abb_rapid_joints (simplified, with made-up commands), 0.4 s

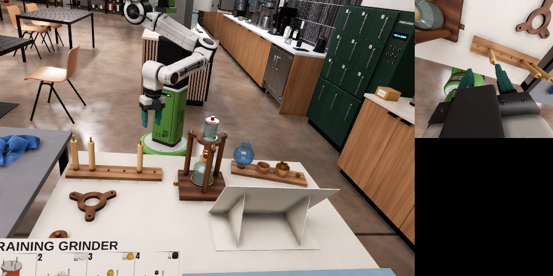R joints -100 74 104 105 -70 -81 -68, 623 278 286, 0 0 -100, 86 -51 0, 50. Torso joints 601. Base. Camera 1565 830 818, -84 -26 -47, -37 92 15
MoveAbsJ [-99.6,73.9,103.6,105.0,-70.5,-81.4,-68.0], v10, fine, tool0;
g_MoveTo 50.5;
Set_torso [601.1];
Set_base [0.0,0.0,0.0];

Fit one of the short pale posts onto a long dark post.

MoveAbsJ [-95.8,68.0,107.3,103.7,-64.1,-79.2,-77.1], v200, fine, tool0;
